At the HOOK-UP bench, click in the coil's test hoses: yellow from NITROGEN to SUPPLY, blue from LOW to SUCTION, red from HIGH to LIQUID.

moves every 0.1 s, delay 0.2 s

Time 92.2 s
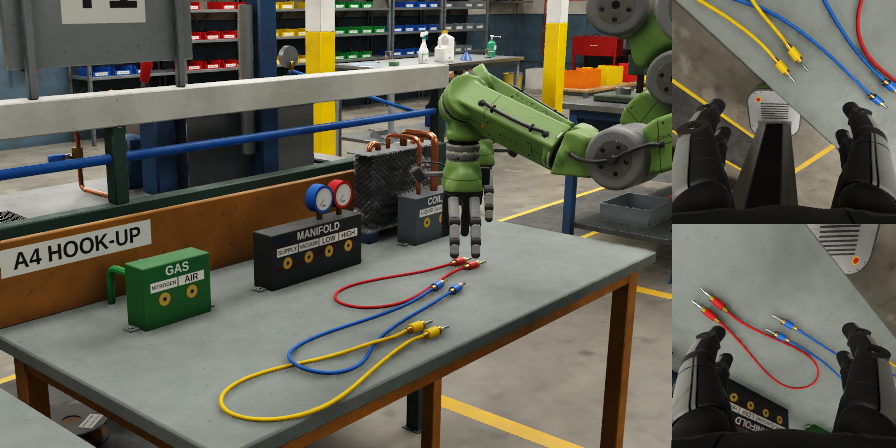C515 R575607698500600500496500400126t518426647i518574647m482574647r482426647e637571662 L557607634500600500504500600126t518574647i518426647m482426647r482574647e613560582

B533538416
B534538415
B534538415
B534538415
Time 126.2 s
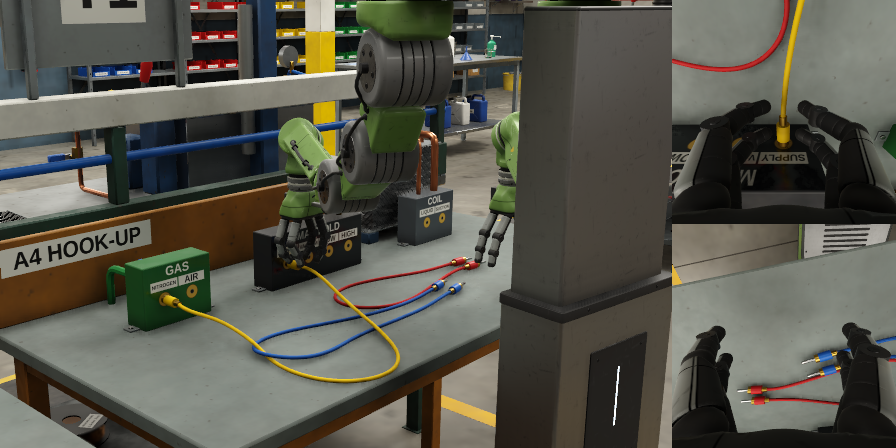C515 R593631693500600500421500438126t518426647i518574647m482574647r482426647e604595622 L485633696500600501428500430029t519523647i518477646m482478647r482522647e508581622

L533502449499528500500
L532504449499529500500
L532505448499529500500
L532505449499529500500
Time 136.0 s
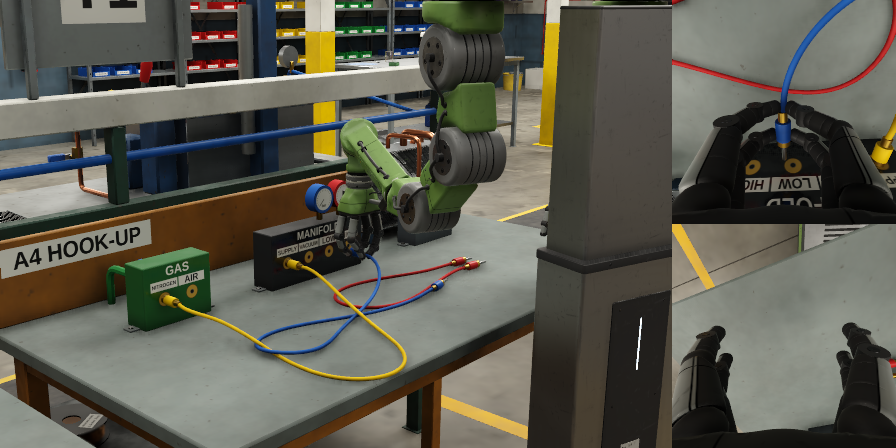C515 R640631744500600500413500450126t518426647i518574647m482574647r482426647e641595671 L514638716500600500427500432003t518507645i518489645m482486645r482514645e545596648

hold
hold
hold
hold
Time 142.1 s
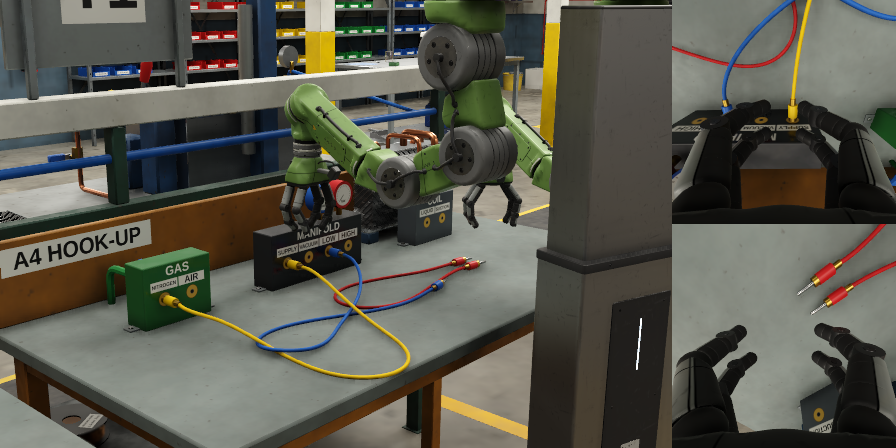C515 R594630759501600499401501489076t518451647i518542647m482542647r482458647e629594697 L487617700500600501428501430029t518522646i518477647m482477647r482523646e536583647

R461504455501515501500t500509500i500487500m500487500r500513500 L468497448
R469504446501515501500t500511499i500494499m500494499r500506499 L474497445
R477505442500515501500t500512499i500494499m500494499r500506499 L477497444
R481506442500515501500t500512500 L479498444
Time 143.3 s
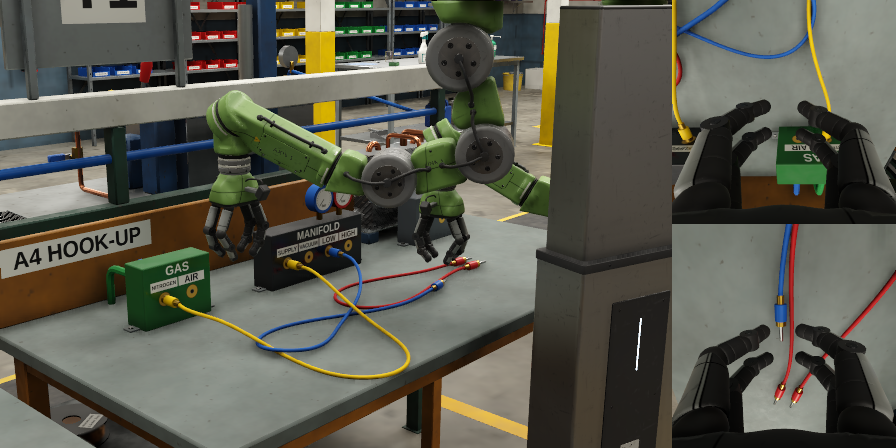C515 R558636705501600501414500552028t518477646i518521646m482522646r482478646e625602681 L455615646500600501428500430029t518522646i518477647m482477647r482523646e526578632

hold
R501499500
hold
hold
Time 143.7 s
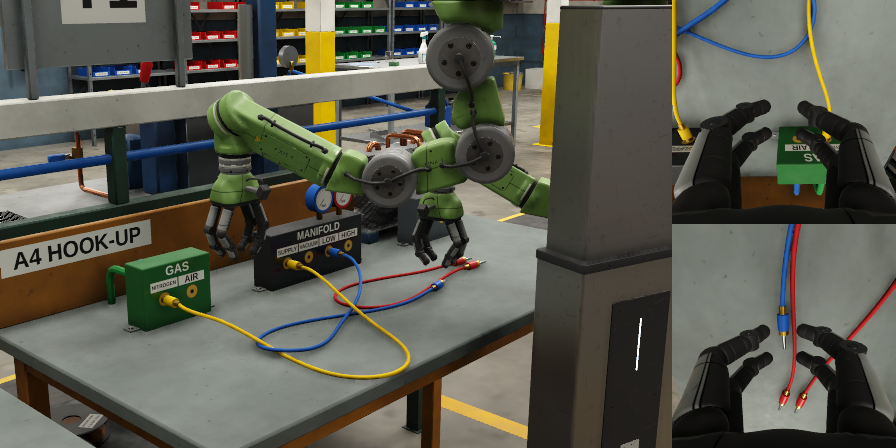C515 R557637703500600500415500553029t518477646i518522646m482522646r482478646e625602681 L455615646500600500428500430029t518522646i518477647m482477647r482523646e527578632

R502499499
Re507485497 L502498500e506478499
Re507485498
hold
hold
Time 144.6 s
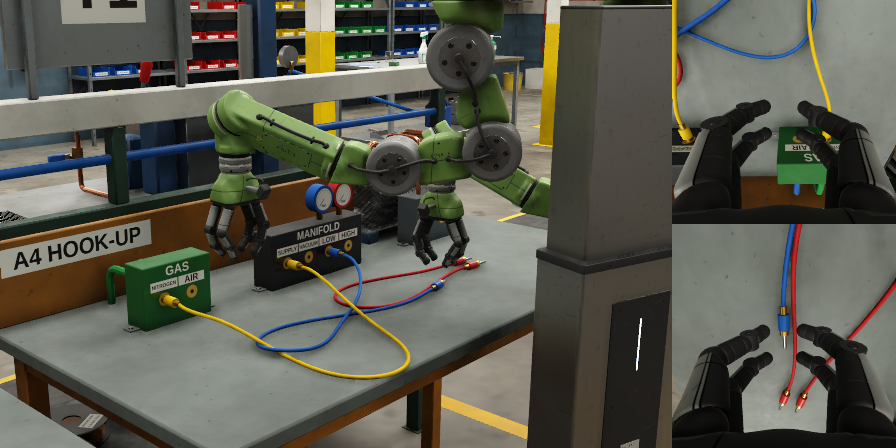C515 R557637703500600500415500553029t518477646i518522646m482522646r482478646e625602680 L455615646500600500428500430029t518522646i518477647m482477647r482523646e528573632

R533519528e522503495
R527521523e517506495
R517521513501500500500e511506496
R507517506
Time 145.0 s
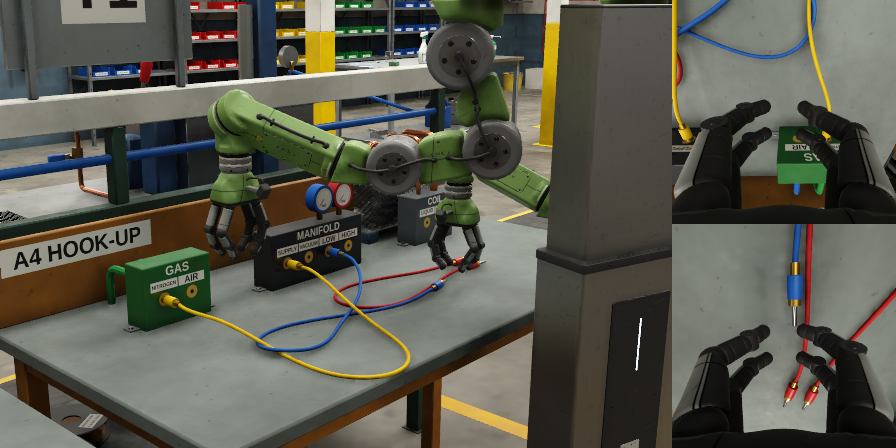C515 R569644713499600499415500553029t518477646i518522646m482522646r482478646e633603679 L455615646500600500428500430029t518522646i518477647m482477647r482523646e528572632

R503513502
R498506502
R495502502
R491499501
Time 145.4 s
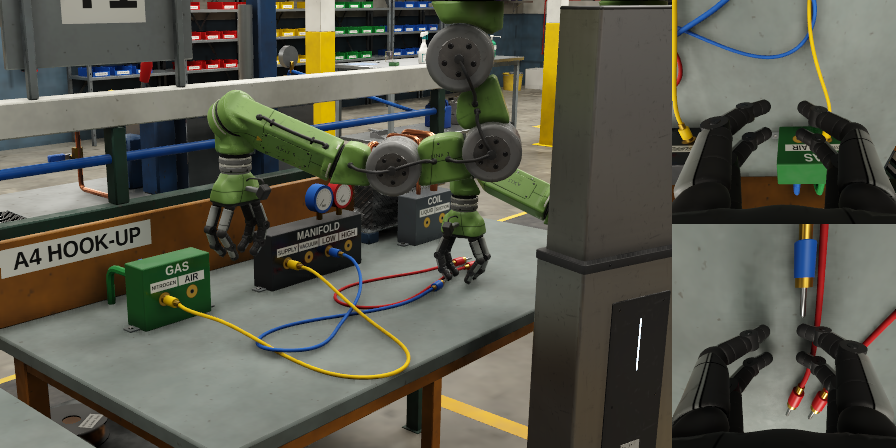C515 R571650716500600500415500553029t518477646i518522646m482522646r482478646e637605678 L455615646500600500428500430029t518522646i518477647m482477647r482523646e528573632

R489499498
R488500493
R487500489
R488499484
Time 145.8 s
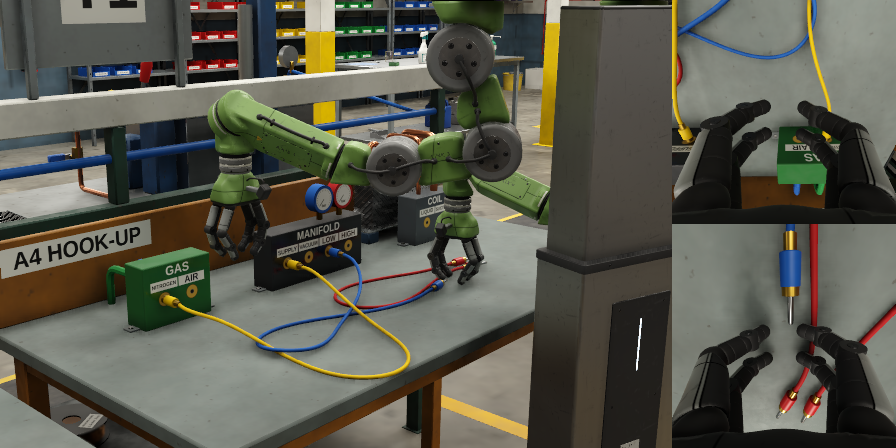C515 R567650716500600500415500553029t518477646i518522646m482522646r482478646e634605679 L455615646500600500428500430029t518522646i518477647m482477647r482523646e528573632

R489499482
R489499480
R489500480
R489500480
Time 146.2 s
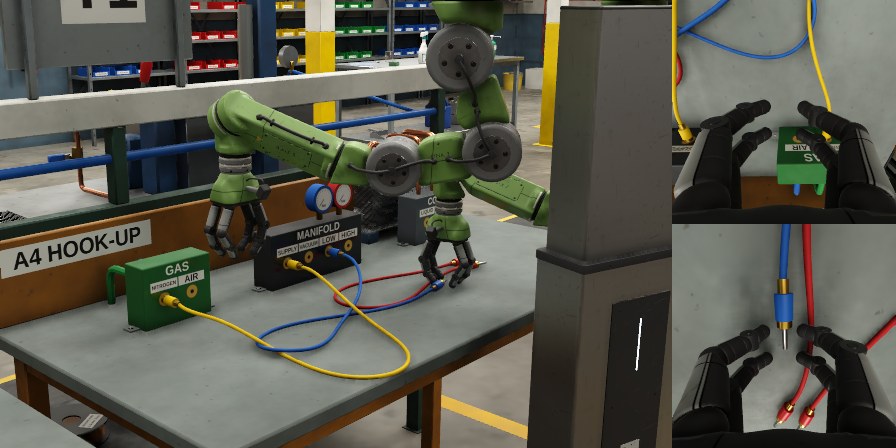C515 R561650709500600501415499553029t518477646i518522646m482522646r482478646e631605680 L455615646500600500428500430029t518522646i518477647m482477647r482523646e528573632

R489499481
R491499484
R493499487
R497499492
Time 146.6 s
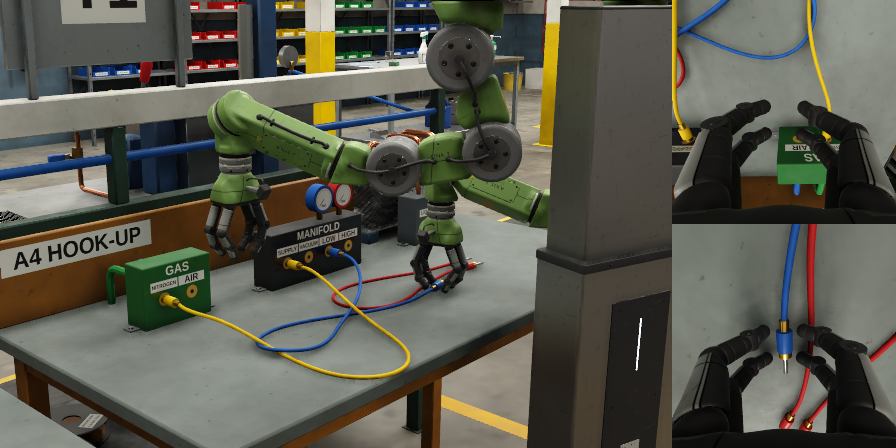C515 R556650701500600501415499552029t518477646i518522646m482522646r482478646e629605679 L455615646500600500428500430029t518522646i518477647m482477647r482523646e528573632

hold
hold
hold
hold
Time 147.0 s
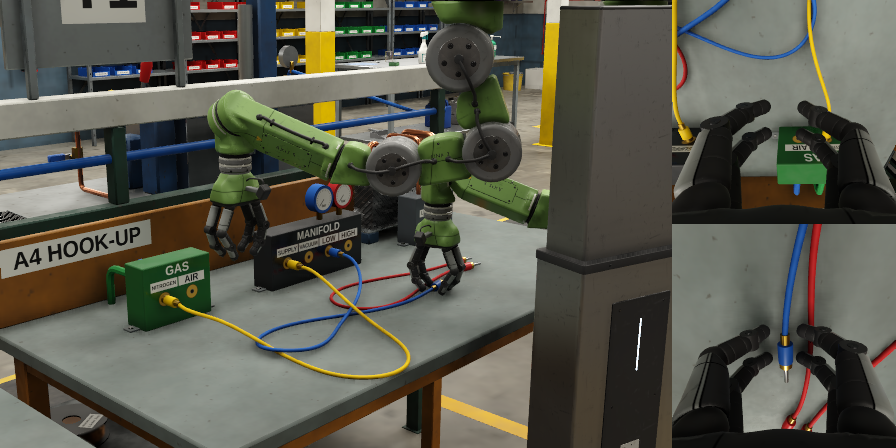C515 R555650698500600500415499553029t518477646i518522646m482522646r482478646e628605679 L455615646500600500428500430029t518522646i518477647m482477647r482523646e528573632

R500501501
R500502501500499500500t500502500i500498500m500498500r500502500
R500502501t500504500i500496500m500495500r500505500
Rt500504500i500496500r500505500
Rt500504500i500496500m500495500r500504500
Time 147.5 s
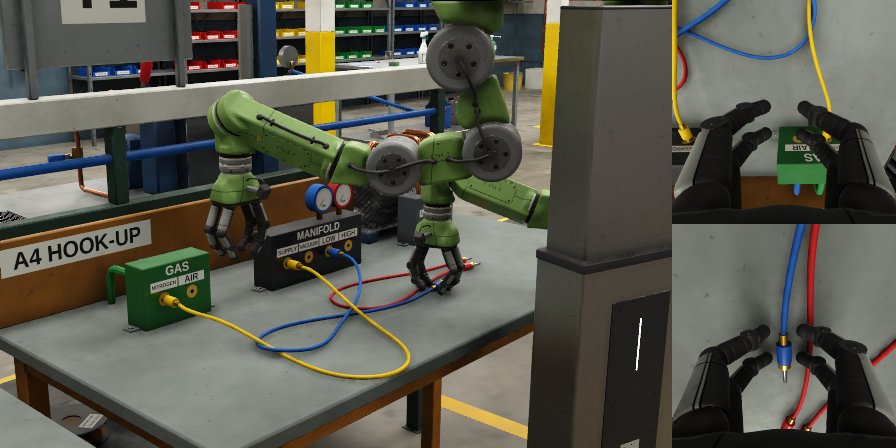C515 R555651698499600500415499552028t518478646i518522646m482522646r482477646e628605679 L455615646500600500428500430029t518522646i518477647m482477647r482523646e528573632

Rt500504500i500496500m500495500r500504500
Rt500504500i500496500r500504500
Rt500504500i500496500m500495500r500504500
Rt500504500i500496500m500501500r500499500
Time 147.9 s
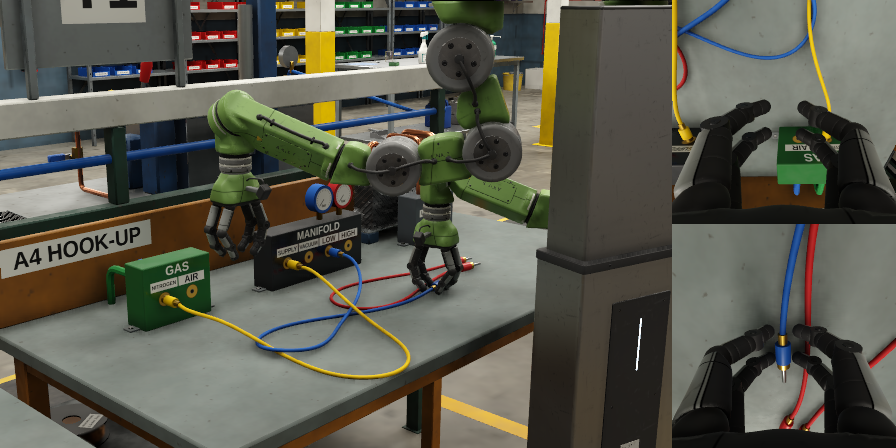C515 R554651699499600500414499552018t518483646i518517646m482516646r482482646e627605679 L455615646500600500428500430029t518522646i518477647m482477647r482523646e528573632

Rt500504500i500496500m500501500r500499500
Rt500504500i500496500
Rt500502500i500496500
Rt500506497i500490496m500490496r500510497
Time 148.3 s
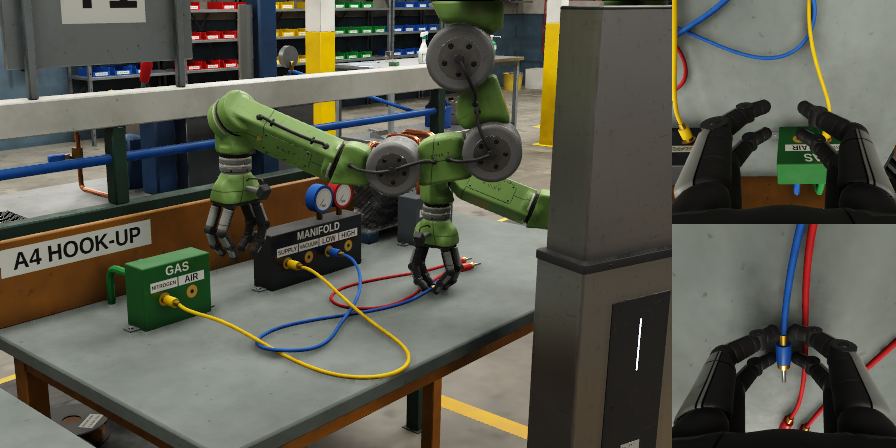C515 R554651699499600500414499552009t518488646i518513646m482516646r482483646e627605679 L455615646500600500428500430029t518522646i518477647m482477647r482523646e528573632

Rt500522488i500469482m500468483r500532484
Rt500534477i500455464m500453466r500547467
Rt500537473i500452457m500451459r500550460
Rt500536474i500452458m500451460r500549461
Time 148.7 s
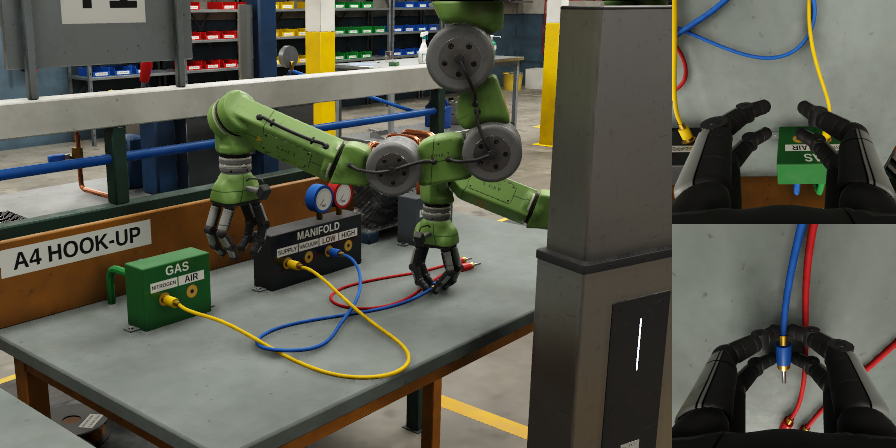C515 R554651699499600500414499552004t518490646i518510646m482514645r482484646e627605679 L455615646500600500428500430029t518522646i518477647m482477647r482523646e528573632

R502501499
hold
hold
hold
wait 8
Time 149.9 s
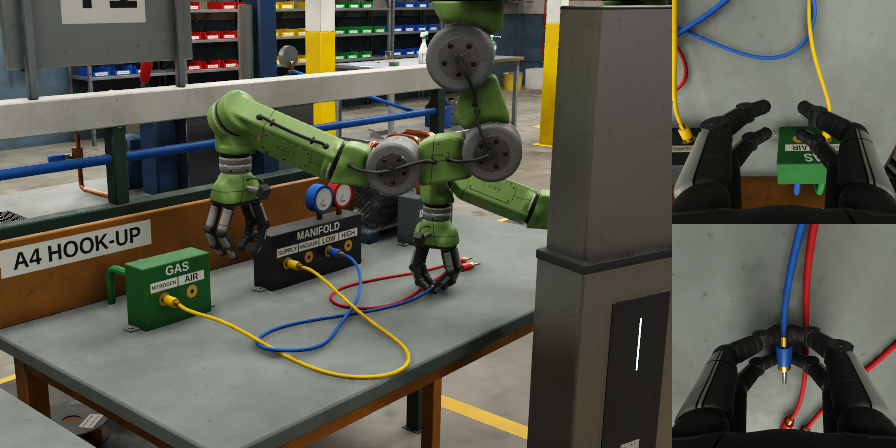C515 R554651699499600500414499552003t518491645i518510645m482514645r482486645e628605679 L455615646500600500428500430029t518522646i518477647m482477647r482523646e528573632

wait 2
R503490503500496500500
R505478508500491500500
R509467520500485500500
R515465531500481500500
R520474544500479500500
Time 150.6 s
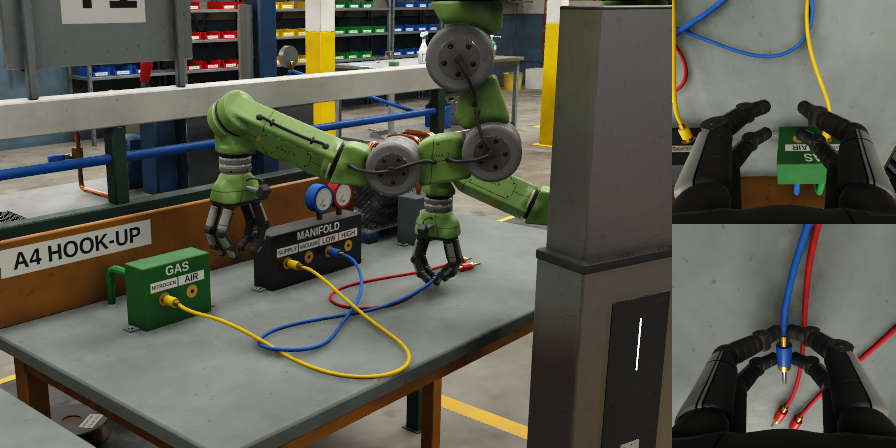C515 R556645701499600500410499544003t518491645i518510645m482514645r482486645e627604679 L455615646500600500428500430029t518522646i518477647m482477647r482523646e528573632

R523487552501479500500
R525495556501479499500
R525497556501478499500
R525498556501478500500
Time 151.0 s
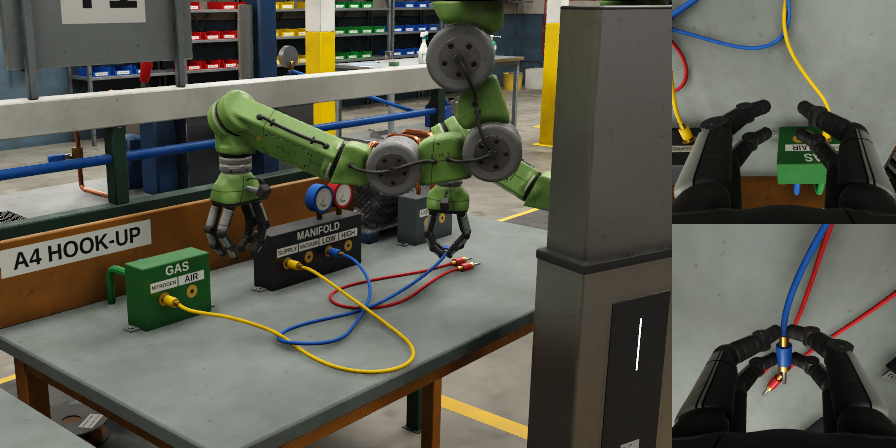C515 R564636720499600500401499516003t518491645i518510645m482514645r482486645e627599683 L455615646500600500428500430029t518522646i518477647m482477647r482523646e528573632

R525498556501478500500
R525497556501478500500
R525497556502478500500
R525497556502478500500
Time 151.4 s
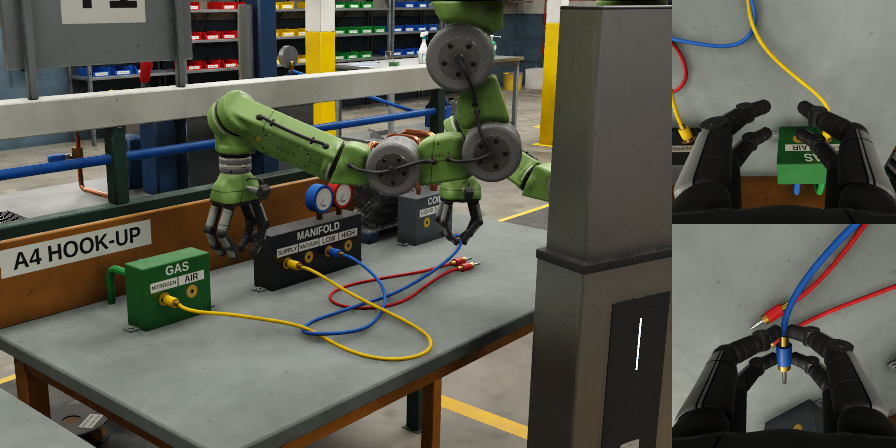C515 R574636743499600500401499484003t518491645i518510645m482514645r482486645e626596690 L455615646500600500428500430029t518522646i518477647m482477647r482523646e528573632

R525497556501478500500
R525497556501478500500
R524498556502478500500
R518501553502479500500
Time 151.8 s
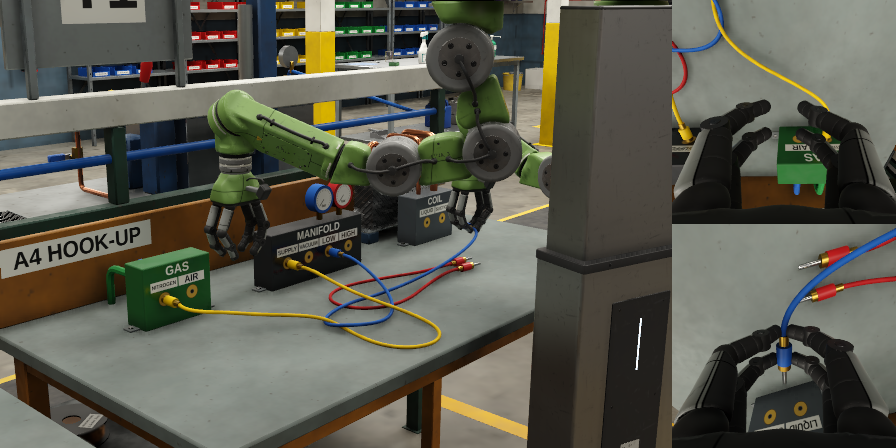C515 R584635767499600500411499454003t518491645i518510645m482513645r482486645e624591702 L455615646500600500428500430029t518522646i518477647m482477647r482523646e528573632

R510505549502481500500e494482536
R500508536502485500500
R493509522502490500500
R492506509501495500500
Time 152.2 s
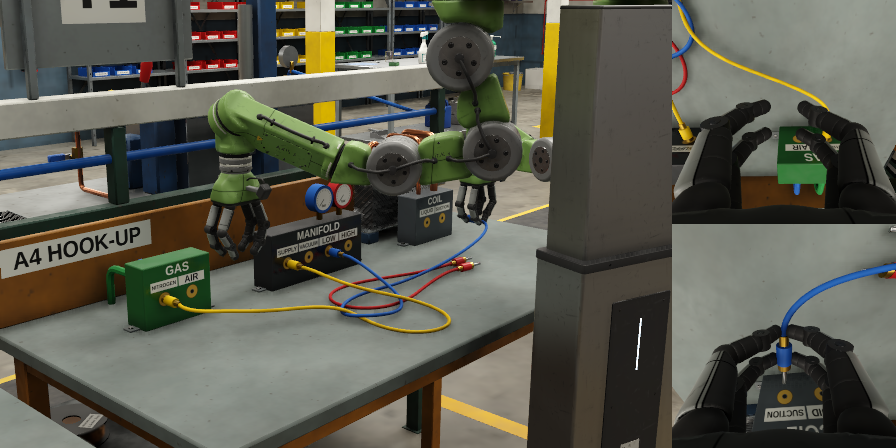C515 R590636787499600500426499432003t518491645i518510645m482513645r482486645e622585717 L455615646500600500428500430029t518522646i518477647m482477647r482523646e528573632

R496501502
hold
hold
hold
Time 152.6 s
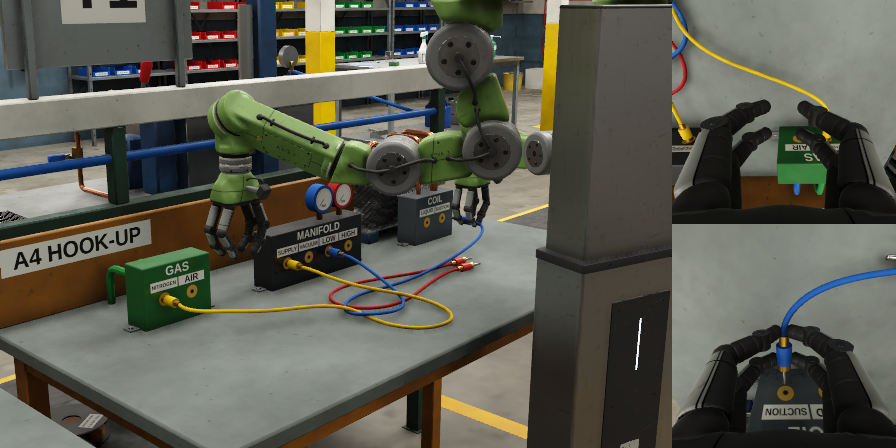C515 R587638793499600501433500426003t518491645i518510645m482513645r482486645e620582722 L455615646500600500428500430029t518522646i518477647m482477647r482523646e529573632

hold
hold
hold
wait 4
R495501505500500499500
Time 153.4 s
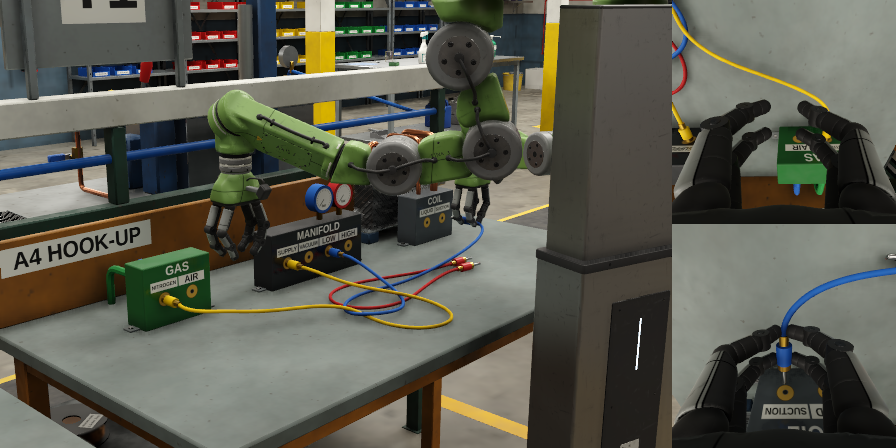C515 R587638793499600501433500426003t518491645i518510645m482513645r482486645e620583722 L455615646500600500428500430029t518522646i518477647m482477647r482523646e528573632

R489503510499500498500
R487502511
R490501509
R492500507
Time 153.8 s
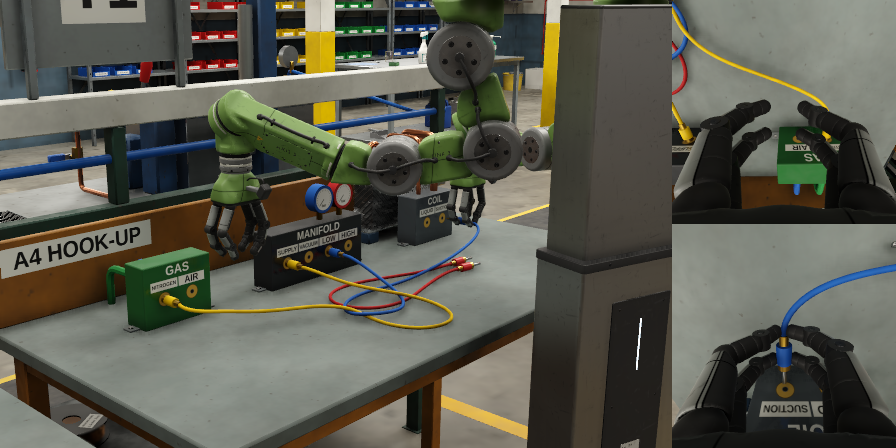C515 R584639795501600500433501426003t518491645i518510645m482513645r482486645e618581725 L455615646500600500428500430029t518522646i518477647m482477647r482523646e528573632

R493498506
Rm500451461
hold
R501500500
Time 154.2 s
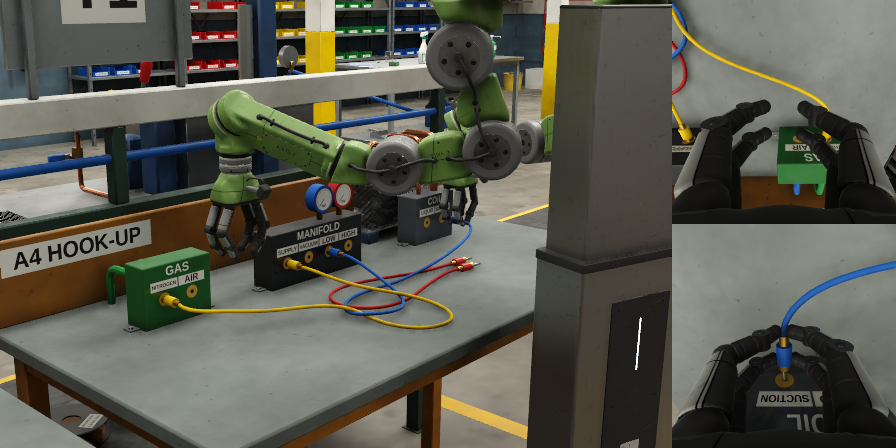C515 R580639799501600500433501426003t518491645i518510645m482513645r482486645e615577729 L455615646500600500428500430029t518522646i518477647m482477647r482523646e529573632

hold
hold
R498499502
R494499505
R492498508
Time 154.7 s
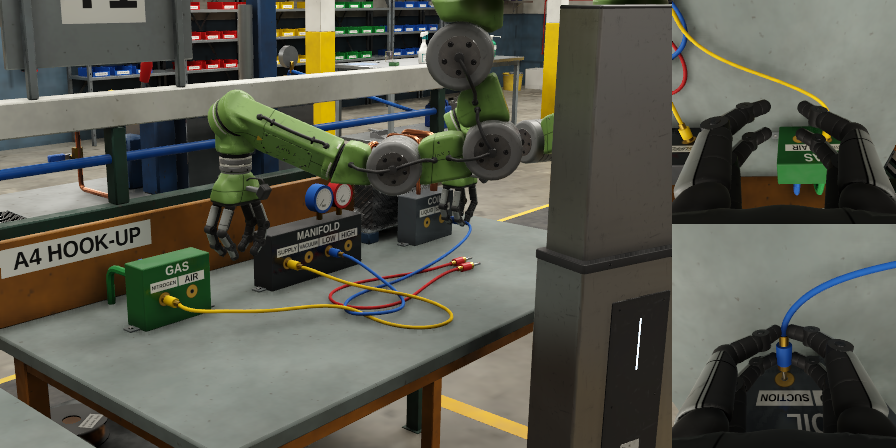C515 R580639799501600500433501426003t518491645i518510645m482514645r482486645e614577729 L455615646500600500428500430029t518522646i518477647m482477647r482523646e528573632

R490498510
R491498509
R490497510r500548462
R490497511
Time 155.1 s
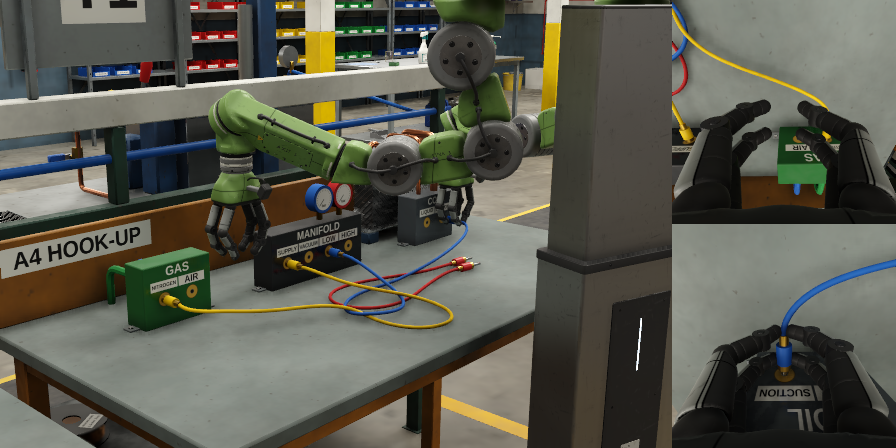C515 R579640800501600499432500426003t518491645i518510645m482514645r482486645e612574732 L455615646500600500428500430029t518522646i518477647m482477647r482523646e528573632

R490498511
hold
hold
hold
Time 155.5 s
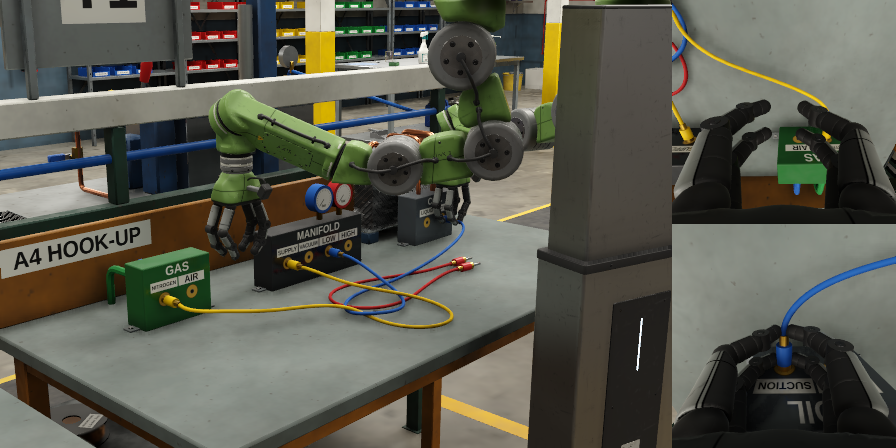C515 R577640802501600499432500426003t518491645i518510645m482513645r482486645e611572735 L455615646500600500428500430029t518522646i518477647m482477647r482523646e528573632

hold
R497497503
R500497501
R501498499
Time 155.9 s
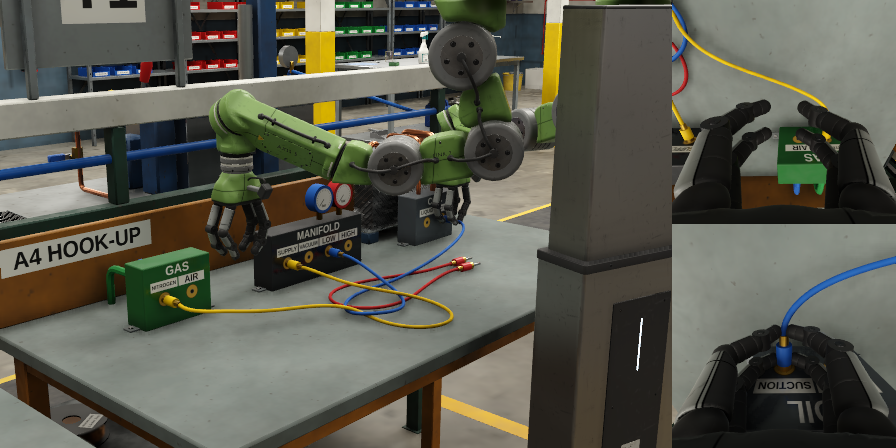C515 R577640802501600499432500426003t518491645i518510645m482513645r482486645e611572735 L455615646499600501428500430029t518522646i518477647m482477647r482523646e528573632

R502498498
R502498498
hold
hold
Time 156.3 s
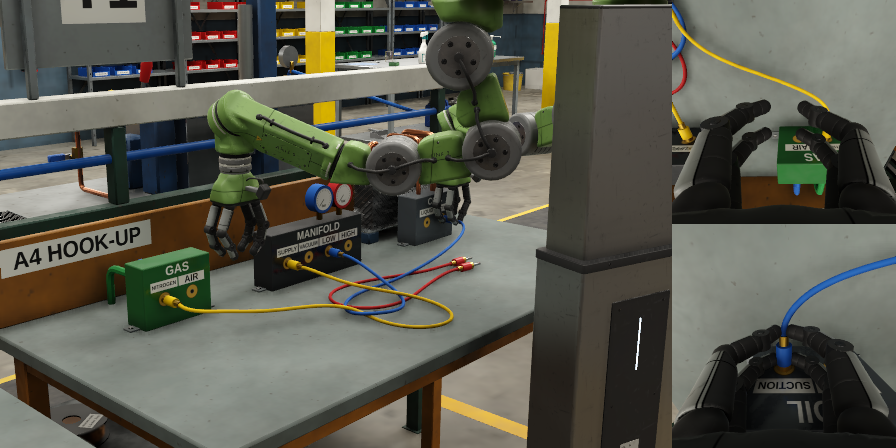C515 R577640802501600500433501426003t518491645i518510645m482513645r482486645e612574733 L455615646500600500428500430029t518522646i518477647m482477647r482523646e528573632

R501498499t500532478i500456464m500455466r500545467
R500498500t500516491i500474484m500472485r500527485
Rt500495500i500502499m500498499r500502499
Rt500487501i500513501m500509501r500492501
Rt500486501i500515501m500510501r500491501
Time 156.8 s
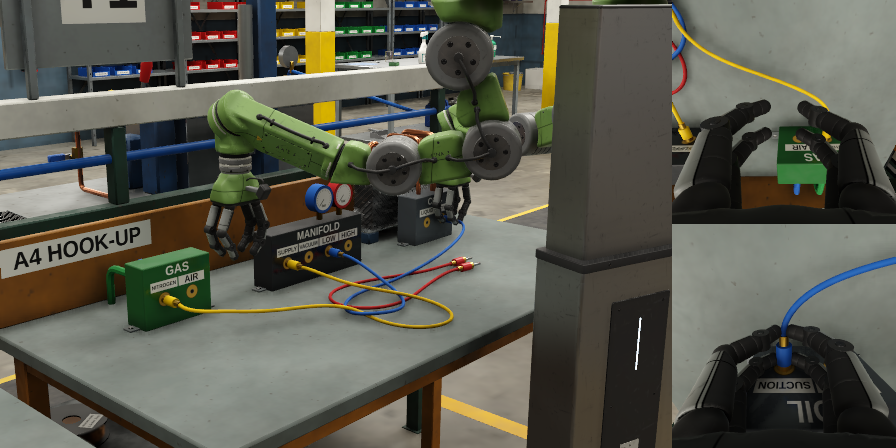C515 R577640802501600500433500426003t518491645i518510645m482514645r482486645e612574733 L455615646500600500428500430029t518522646i518477647m482477647r482523646e529573632

R501499500t500489502i500513502m500510501r500492501
Rt500497501i500505501m500504501r500497501
Rt500501500i500500501m500500501
R502498498i500498500m500499500r500501500 L501499499500502500500t500503500i500497500m500497500r500503500
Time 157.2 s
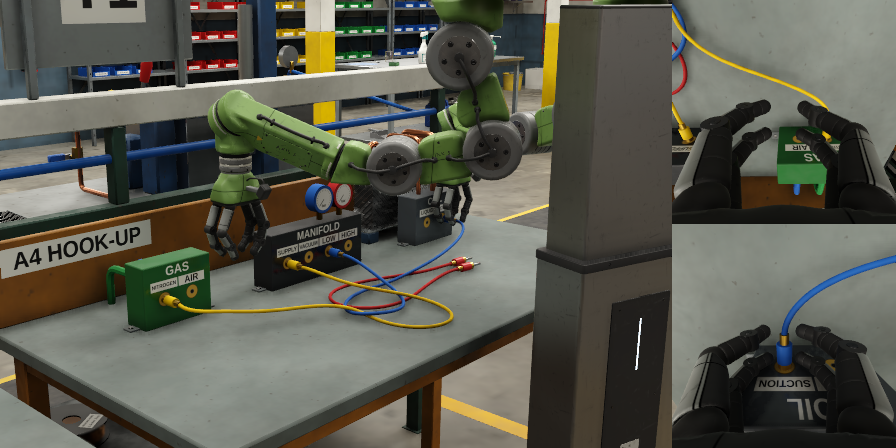C515 R577639802501600500433501426030t518477646i518523646m482523646r482477646e611573733 L455615646500600500428500430029t518522646i518477647m482477647r482523646e529573632

R507490493t500501500 L501499499500509500500t500509500i500492500m500491500r500508500
R513481485500501500500m500499500 L501499499500517500500t500514500i500487500m500486500r500513500
R516475470499509500500 L502499499500529500500t500516500i500483500m500483500r500517500
R514474456499519500500 L502499499500538500500t500517500i500482500m500482500r500518500e497505501
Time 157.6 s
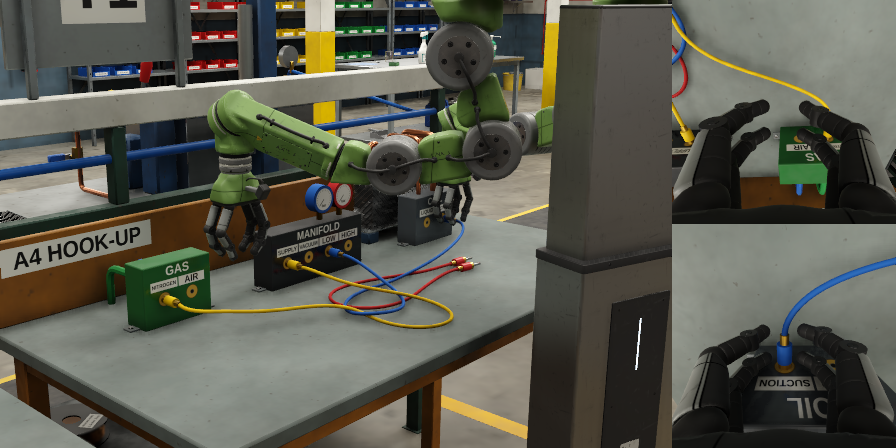C515 R577638802501600500433501426029t518477646i518523647m482523647r482477647e612574732 L455615646500600500425500434036t518526647i518474647m482474647r482526646e529572632

R506483445500532500500 L501499499500543500500
R497494440499544499500 L500499499500545500500e499502501
R492501440499549499500 L501499500500546500500r500503500e500500501
R491502440499551500500 L501500500500546500500
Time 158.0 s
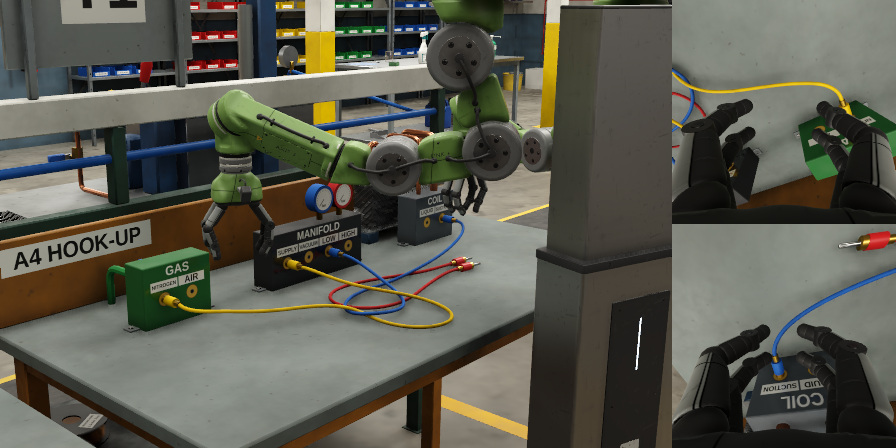C515 R582629788500600501420500440029t518477647i518522647m482523647r482477647e618582718 L455615646500600500404500471071t518544647i518457647m482457647r482543647e528573632

R492504440499551500500e511512461 L501500500500544500500e500501500
R493505440499551500500 L501499500500541500500
R494511441499550500500 L501498500501532501500
R496517446499547500500e508513482 L501499500501522500500e500503500
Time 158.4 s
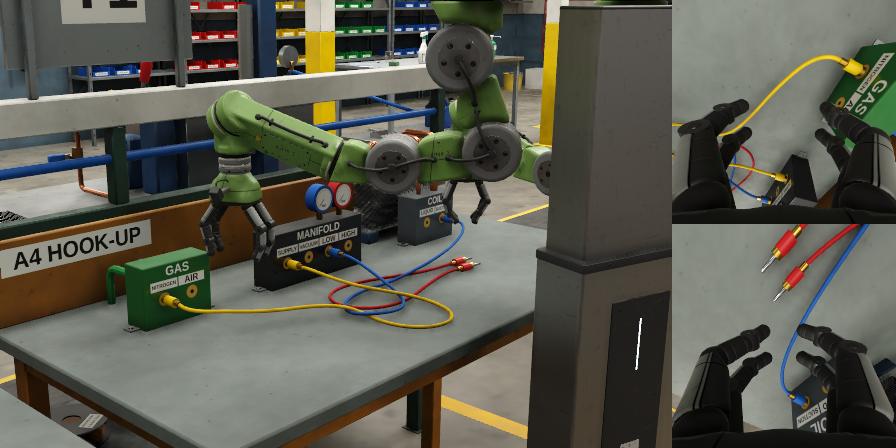C515 R579629760500600501401500515029t518477647i518522647m482522647r482477647e622590701 L455615646501600500410501543079t518548647i518453647m482452647r482548647e528572632

R498517459499537500500e515509475 L501499499500511500500
R500515473499526501500e513506483
R501509486499514501500
hold
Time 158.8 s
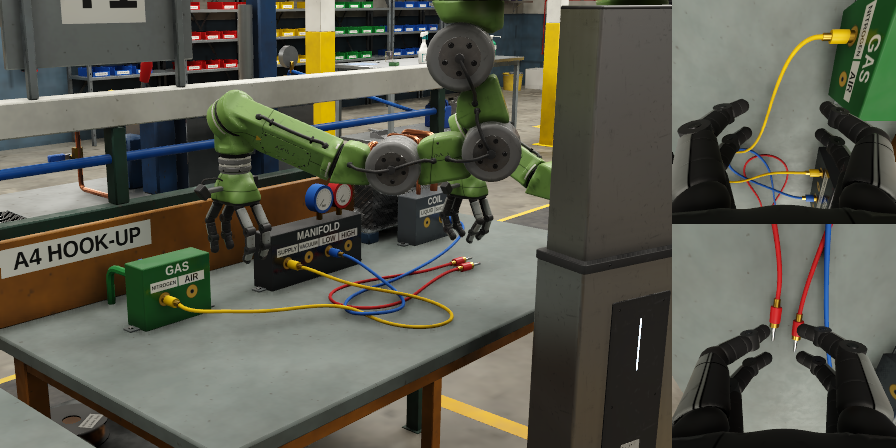C515 R577634739501600500430501571029t518477647i518522647m482522647r482477647e628595688 L455615646501600500430500571079t518548647i518453647m482452647r482548647e528573632

hold
hold
R498510497
R495521494
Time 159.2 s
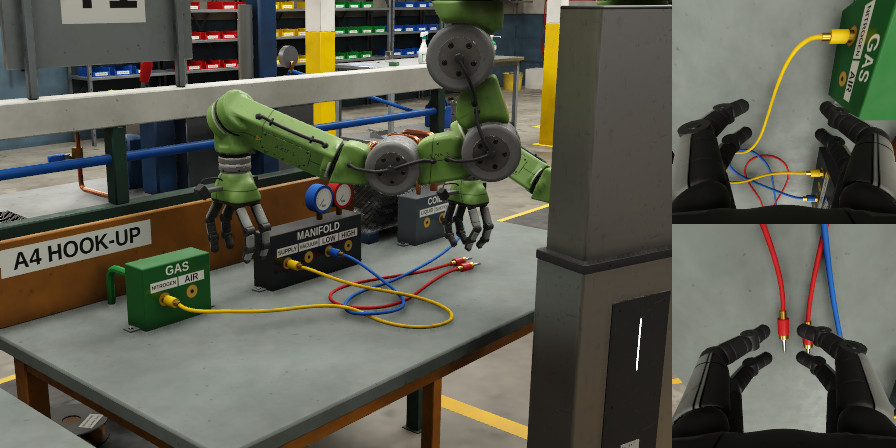C515 R577637736500600500439501580029t518477647i518522647m482522647r482477647e630596685 L455615646500600500430500571079t518548647i518453647m482452647r482548647e528573632

R495527494501500501500
R497528495
R499523497
R500515499 L502499500
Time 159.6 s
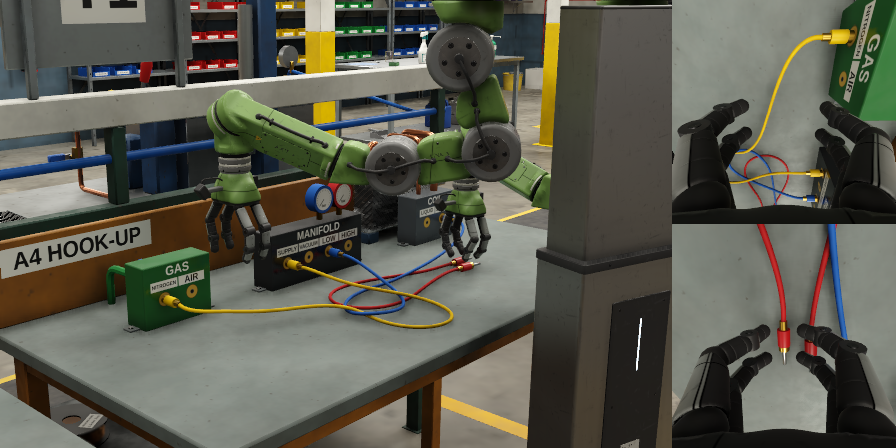C515 R575644734500600500439500579029t518477647i518522647m482522647r482477647e631600685 L455615646500600500430500571079t518548647i518453647m482452647r482548647e528573632

R501506499
R501502499
Rt500505500i500495500m500495500r500505500
hold
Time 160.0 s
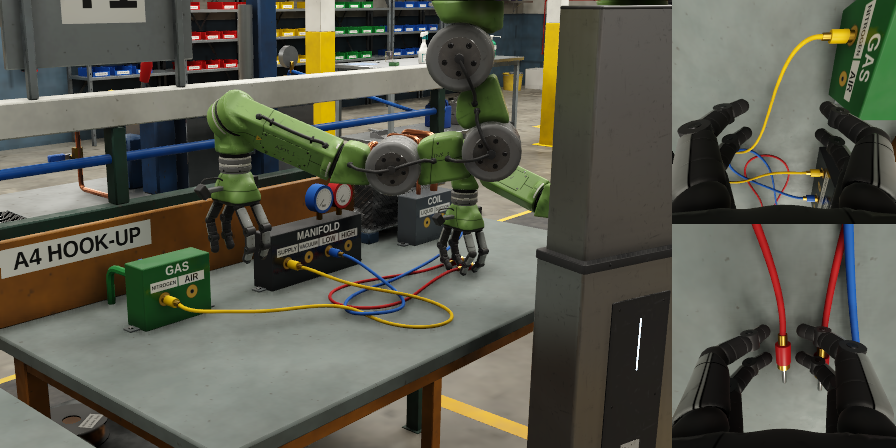C515 R574651733500600500439499579029t518477647i518522647m482522647r482477646e632602684 L455615646500600500430500571079t518548647i518453647m482452647r482548647e528573632

R502503499t500505500i500495500m500495500
Rt500505500i500495500m500495500r500505500
Rt500505500i500495500m500495500
Rt500505500i500495500m500495500r500505500 L501499500
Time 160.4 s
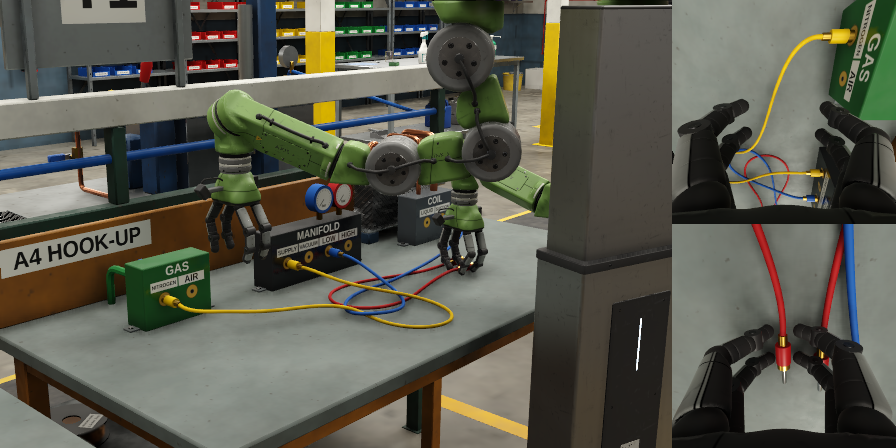C515 R574651733499600501439499579020t518482647i518518647m482518647r482481646e632602684 L455615646500600500430500571079t518548647i518453647m482452647r482548647e528573632

Rt500505500i500495500m500499500r500499500
Rt500505500i500495500
Rt500505500i500495500
Rt500500499i500495500
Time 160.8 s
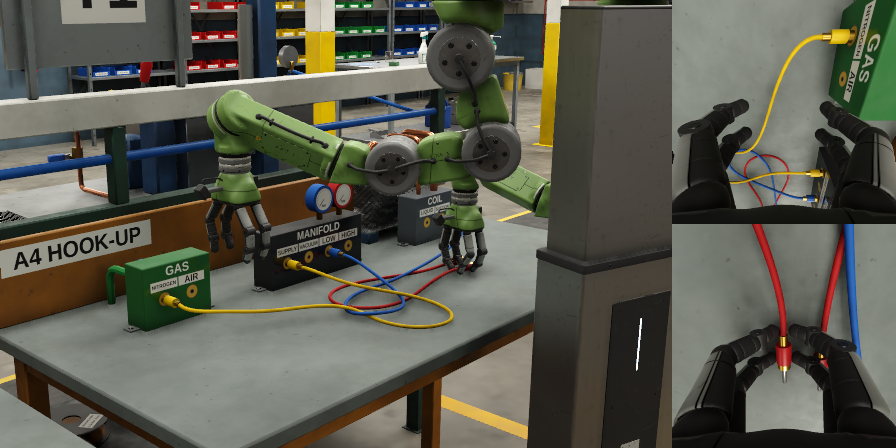C515 R574651733499600501439499579009t518488647i518512647m482516647r482483647e632602684 L455615646500600500430500571079t518548647i518453647m482452647r482548647e528573632

R502503500i500494500
Rt500509496i500488494m500488495r500511496
Rt500526487i500468480m500467482r500533483
Rt500537476i500455462m500453465r500547466
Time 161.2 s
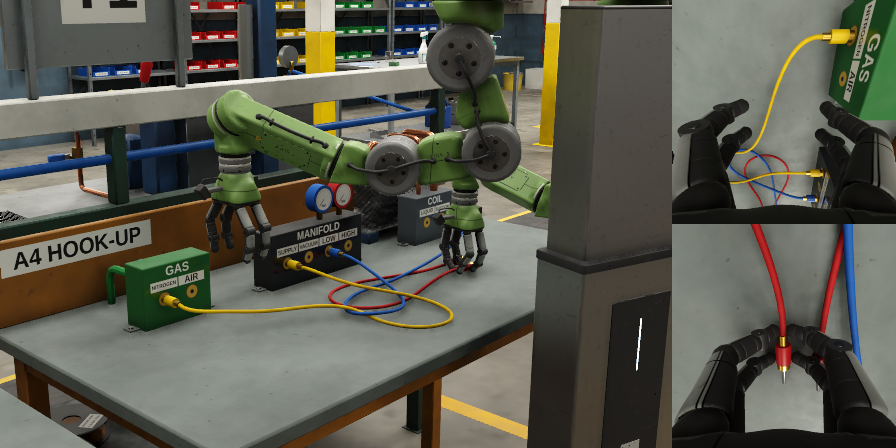C515 R574650734499600500439499579006t518488647i518510647m482516647r482482647e632602684 L455615646500600500430500571079t518548647i518453647m482452647r482548647e528573632

Rt500539472i500451455m500451459r500549461
hold
Ri500451456m500451460r500547463
hold
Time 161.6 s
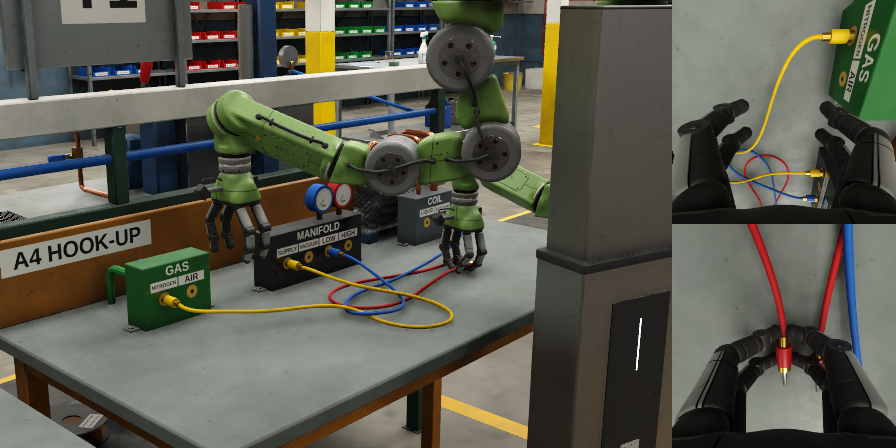C515 R574651734499600500439499579002t518491646i518509646m482514645r482486645e632602684 L455615646500600500430500571079t518548647i518453647m482452647r482548647e528573632

hold
R501494498499493499500
R498485498499485499500
R491473497500477500500
R485468495500470500500
R475472492500466499500
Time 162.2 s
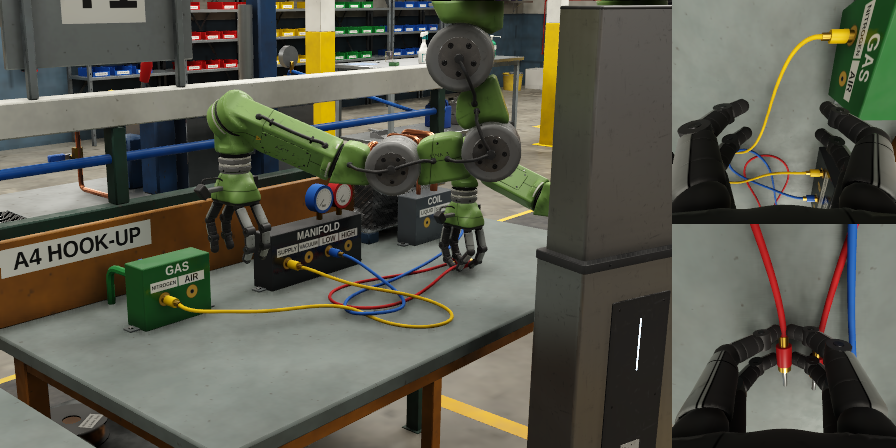C515 R573648733500600500432500573002t518491646i518509646m482514645r482486645e631601684 L455615646500600500430500571079t518548647i518453647m482452647r482548647e528573632

R466480490499465499500
R462488489499465500500
R460493489499464500500
R460496488499464500500
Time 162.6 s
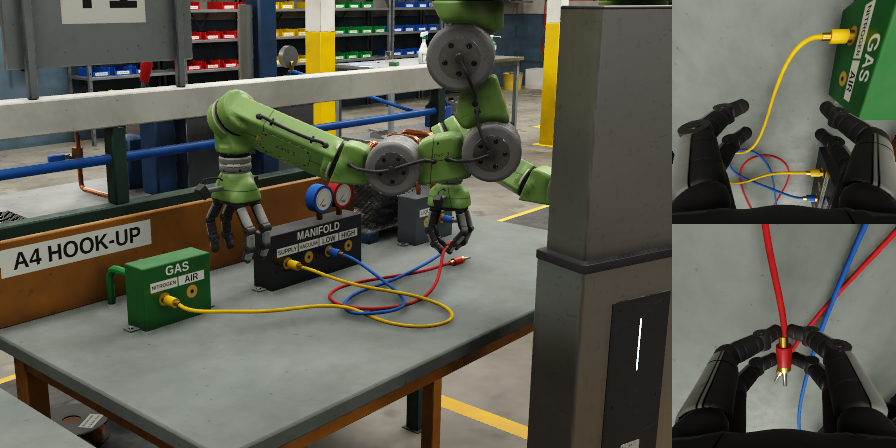C515 R563637730501600499406501534002t518491646i518509646m482514645r482486645e623595688 L455615646500600500430500571079t518548647i518453647m482452647r482548647e528573632

R460497488499465501500
R460497488499465501500
R460498489499465501500
R462501495499466501500
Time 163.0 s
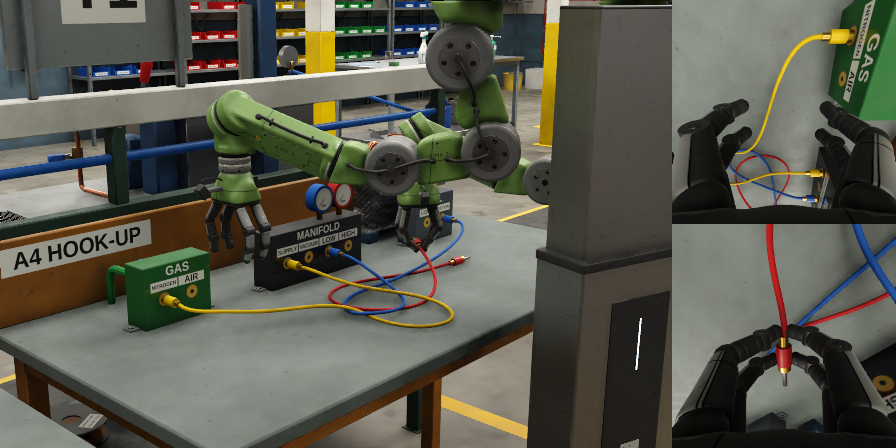C515 R548635726502600499401502489002t518491646i518509646m482514645r482486645e611590691 L455615646500600500430500571079t518548647i518453647m482452647r482548647e528573632

R465506502499468501500
R475508507499475501500
R486507508499483501500
R495504506
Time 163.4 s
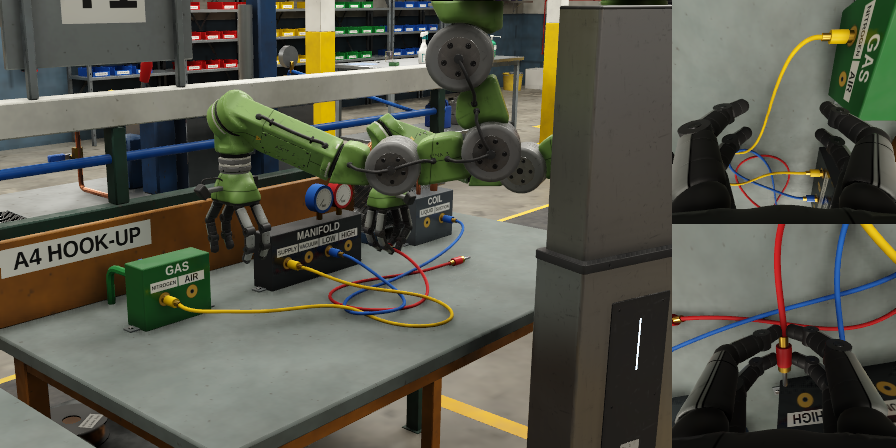C515 R529636723503600498421501438002t518491646i518509646m482514645r482486645e598585694 L455615646500600500430500571079t518548647i518453647m482452647r482548647e528573632

R500501502500498501500
hold
R502499500500500501500
hold
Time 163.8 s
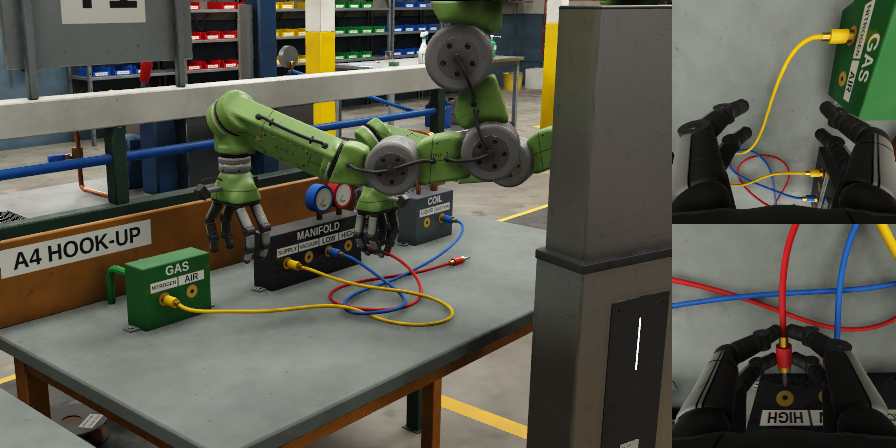C515 R525639725503600498432500427002t518491646i518509646m482514645r482486645e594583696 L455615646500600500430500571079t518548647i518453647m482452647r482548647e528573632

R500499501
R495501506500501500500
R490502511499501499500
R489501512499501499500
